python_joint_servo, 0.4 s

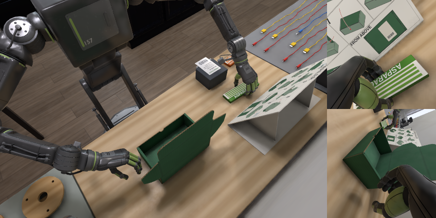R joints 56 56 -76 96 101 -32 -80, 516 -181 110, 49 10 -86, -1 99 11, 30, tips 15 24 124, 21 69 125, 4 70 125, -13 70 121, -28 73 110. L joints 42 72 -74 80 77 -20 6, 472 473 15, 1 -2 -100, -100 9 -1, 51, tips 15 -12 125, 21 -78 125, 4 -78 125, -12 -78 121, -27 -74 109. Torso joints 452. Base. Camera 819 -171 807, -52 28 -81, 60 80 -10
right.servo_j([0.972, 0.984, -1.325, 1.677, 1.769, -0.552, -1.392])
right.gripper.move(0.030)
right.move_thumb(0.015, 0.024, 0.124)
right.move_index(0.021, 0.069, 0.125)
right.move_middle(0.004, 0.070, 0.125)
right.move_ring(-0.013, 0.070, 0.121)
right.move_little(-0.028, 0.073, 0.110)
left.servo_j([0.727, 1.263, -1.291, 1.397, 1.346, -0.354, 0.112])
left.gripper.move(0.051)
left.move_thumb(0.015, -0.012, 0.125)
left.move_index(0.021, -0.078, 0.125)
left.move_middle(0.004, -0.078, 0.125)
left.move_ring(-0.012, -0.078, 0.121)
left.move_little(-0.027, -0.074, 0.109)
torso.move(0.452)
base.move(0.000, 0.000, 0.000)

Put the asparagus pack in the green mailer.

right.servo_j([0.972, 0.984, -1.325, 1.678, 1.769, -0.552, -1.393])
right.move_thumb(0.015, 0.025, 0.125)
right.move_index(0.021, 0.069, 0.126)
right.move_little(-0.028, 0.072, 0.110)
left.servo_j([0.776, 1.337, -1.229, 1.628, 1.108, -0.515, 0.410])
left.gripper.move(0.036)
left.move_thumb(0.015, -0.025, 0.123)
left.move_index(0.021, -0.070, 0.124)
left.move_middle(0.004, -0.074, 0.124)
left.move_ring(-0.012, -0.077, 0.121)
